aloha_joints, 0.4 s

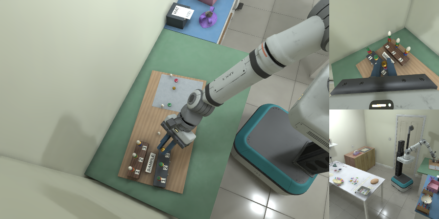R joints -53 48 95 -73 -23 -130, 424 622 136, 9 73 -67, 99 -12 0, 16. Torso joints 478. Camera 275 721 900, 30 -26 -92, -73 -68 -5
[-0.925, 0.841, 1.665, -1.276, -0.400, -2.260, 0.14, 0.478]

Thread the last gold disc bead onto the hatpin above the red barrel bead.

[-0.922, 0.851, 1.659, -1.269, -0.404, -2.272, 0.00, 0.478]
